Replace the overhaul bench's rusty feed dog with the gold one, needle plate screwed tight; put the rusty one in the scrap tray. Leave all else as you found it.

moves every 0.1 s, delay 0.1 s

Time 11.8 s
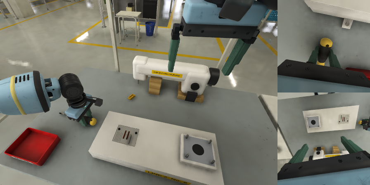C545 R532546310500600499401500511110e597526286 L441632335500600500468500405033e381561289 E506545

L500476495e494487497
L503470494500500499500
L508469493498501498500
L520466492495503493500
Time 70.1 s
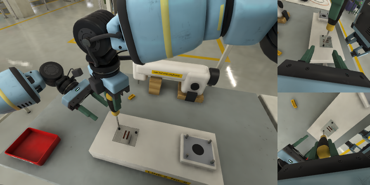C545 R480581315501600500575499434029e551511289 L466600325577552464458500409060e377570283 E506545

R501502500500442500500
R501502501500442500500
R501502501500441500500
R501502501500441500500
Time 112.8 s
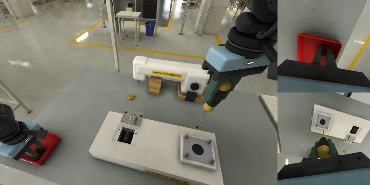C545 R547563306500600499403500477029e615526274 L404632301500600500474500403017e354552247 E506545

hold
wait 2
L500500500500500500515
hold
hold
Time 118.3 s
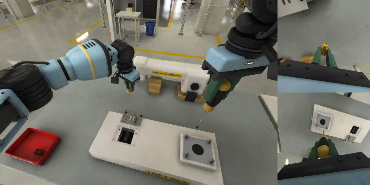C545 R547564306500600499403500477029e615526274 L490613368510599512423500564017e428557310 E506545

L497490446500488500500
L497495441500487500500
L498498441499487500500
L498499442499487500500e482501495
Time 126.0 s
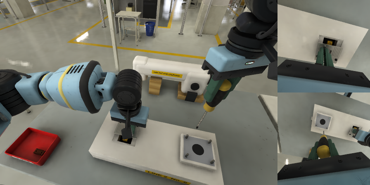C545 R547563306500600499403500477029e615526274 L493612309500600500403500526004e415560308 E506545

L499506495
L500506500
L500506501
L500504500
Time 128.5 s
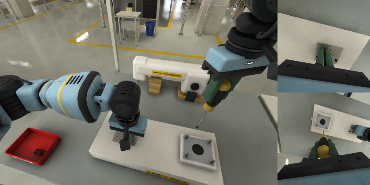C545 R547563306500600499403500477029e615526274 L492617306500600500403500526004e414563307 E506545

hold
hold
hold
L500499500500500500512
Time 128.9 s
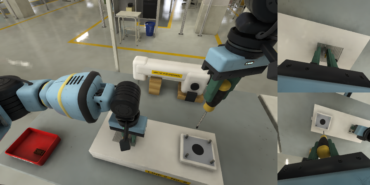C545 R547563306500600499403500477029e615526274 L492618306500600500403500526020e414563307 E506545

L500490500
L500481500499499500511
L497479502498495498500
L494481504496490495509
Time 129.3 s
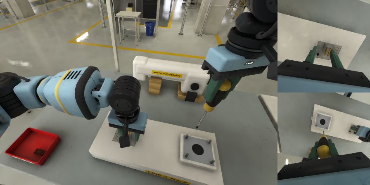C545 R547563306500600499403500477029e615526274 L492612306501600499403501525043e414561308 E506545

L488485508492482489500
L483488512487474484506
L480490514484469483500e453508477
R498499500 L479491514482468483500e457506475
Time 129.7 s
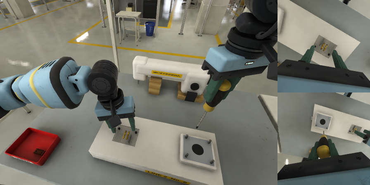C545 R547563306500600499403500477029e615526274 L486606310521597487402520492059e402562303 E506545

R489497501500495500500 L480492514479469484500
R477496503500490500500 L480493515477471485500
R463495505500485500500 L479495515475473487500
R454495507501482500500 L478496515473474488500
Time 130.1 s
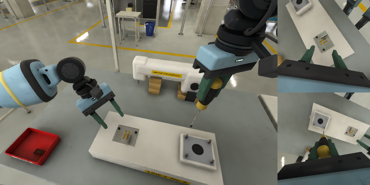C545 R540562307500600499405500468029e611526277 L477602316551582474424529442059e385565292 E506545

R450499507501480500500e458493523 L479497515471476488500
R450504506500479500500 L481498514472479489500
R451509506500479500500 L485499511477485492500
R452514507500480500500 L489500508484490495500
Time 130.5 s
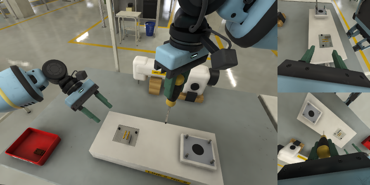C545 R519563310500600499420500440029e594524287 L468601323573559465453507412059e378570284 E506545

R455517506500481500500 L495500504493495497500
R460518505501483501500 L499500501498498499500
R471516504501488501500
R483513502500493500500
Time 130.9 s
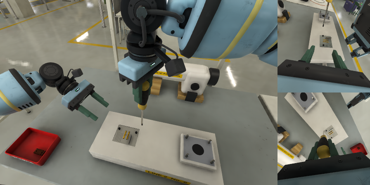C545 R500570312500600500439500421029e576528294 L466601325578552465459499409059e377571282 E506545

R493512501500497500500
R498511500
R500507500
hold
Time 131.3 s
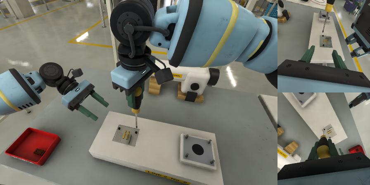C545 R497575313500600500442500418029e571531295 L466601325578552465459500409059e377571282 E506545

hold
hold
R499507497
R498513494
R499511495e502501500
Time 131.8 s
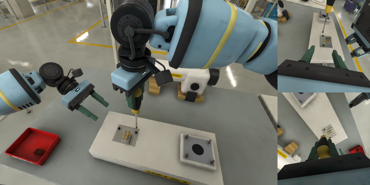C545 R497577313500600500442500419029e572532296 L466601325578552465459500409059e377571283 E506545

R500505499e501499500
R500505500
R499507500500503500500
R500505500500524500500
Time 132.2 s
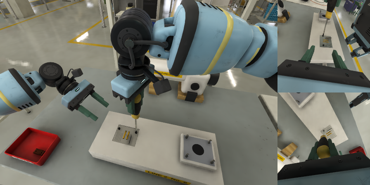C545 R496580311500600500442500419029e572533296 L466601324578552465459500409059e377571282 E506545

R501505501500546501500
R501505501499557501500
R501505501499559500500e501492498
R500505500500559500500
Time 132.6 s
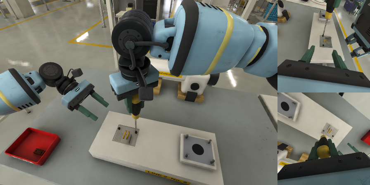C545 R497580312500600500407500463029e572532296 L466601324578552465459500409059e377571283 E506545

R501505500500559500500
R501505500500559500500
R501505500499559500500e500492498
R501505500499559500500e502490497
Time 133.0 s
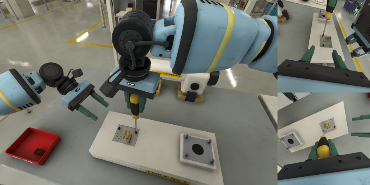C545 R497581312500600500412500548029e572528295 L466601325578552465459500409059e377572283 E506545

R501505499500559500500e501490497
R500505499500560500500e501491497
R500505499499559500500e500491497
R500505499499559501500e498490497
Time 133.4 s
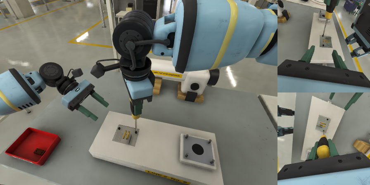C545 R497581312500600500482500598029e572523293 L466601325578552465459500409059e377571283 E506545

R500505499499559500500
R499505499499558500500
R499505498500559500500
R499505498500559500500e496486495
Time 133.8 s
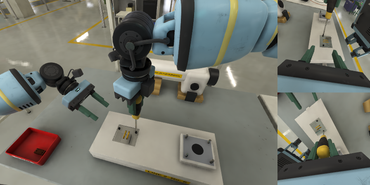C545 R497581312500600500564500577029e572518292 L466601325578552465459500409059e377572283 E506545

R499505499499559501500e496485494 Le500498500
R499505500499559501500e495486494
R499505500499559501500e494487494
R498505500499558501500
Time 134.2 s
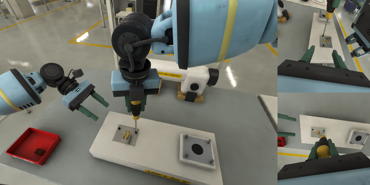C545 R497581311500600500600500499029e570511289 L466601325578552465459500409059e377571283 E506545

R498505500499558500500
R498505500499559500500
R499504500500555501500
R500500500500535501500
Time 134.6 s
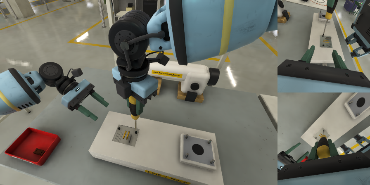C545 R496581311500600500563500422029e566504286 L466600324578552465459500409059e376571283 E506545

R500496500499509501500
R500495500499478500500
R500497500500454500500
R501500499501444500500
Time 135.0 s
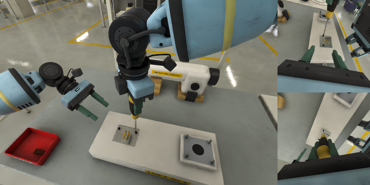C545 R497579311500600500550500413029e566503285 L466600324578552465459500409059e377571282 E506545

R501500500501443500500e507513507
R501500500500442500500
R500500500500442499500
R501501500500442499500
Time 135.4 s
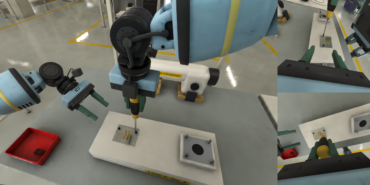C545 R497579311499600500598500481029e569510288 L466601325578552465459500409059e377571283 E506545

R501500501501442500500
R501500501500442500500
R501500500500443500500
R500500500500443500500e502511504
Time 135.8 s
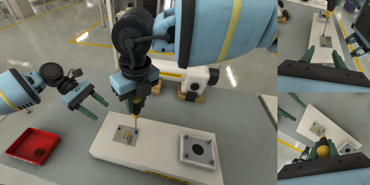C545 R497579311500600500577500564029e571517291 L466601325578552465459500409059e377571283 E506545

R500501501500442500500
R500500501500442500500
R500500501501442500500
R500500500501442500500e500510503
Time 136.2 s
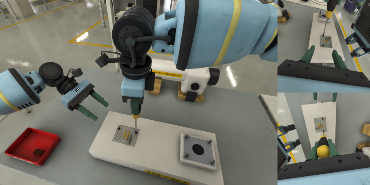C545 R497579311500600499501501600029e573522293 L466600324578552465459500409059e377571282 E506545

R499500500500442500500
R499500501500442499500
R499501501500442499500
R499500500500442500500e500508502
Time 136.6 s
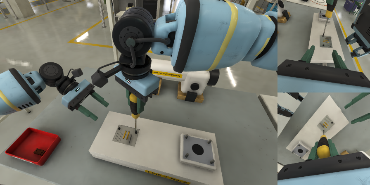C545 R497579312500600500423500564029e572527295 L466601325578552465459500409059e377571283 E506545

R500500500501442500500
R500500499501442500500
R499500499500446500500
R500500500500467499500
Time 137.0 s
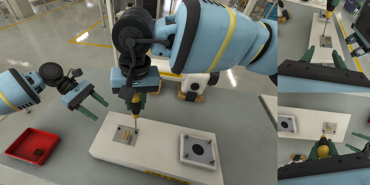C545 R497579311499600500402500481029e572531295 L466601324578552465459500409059e377571282 E506545

R500500500500488500500
R499500500500498500500
hold
R500501500
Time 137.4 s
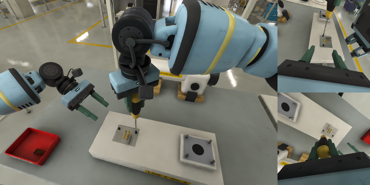C545 R497579311500600500412500453029e572532296 L466601324578552465459500409059e377571282 E506545

R500504500
R500508500500504500500
R501506500500524500500e501497499
R501505500500546501500e501494499
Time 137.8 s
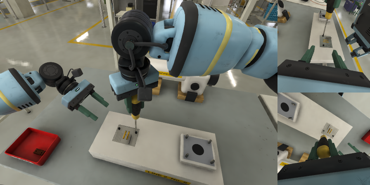C545 R497580311500600500411500455029e572533296 L466601325578552465459500409059e377571282 E506545

R501505500499556501500e502495499
R500505500499558500500e500495499
R500505500500558500500e500492498
R500505500500559501500e501493498
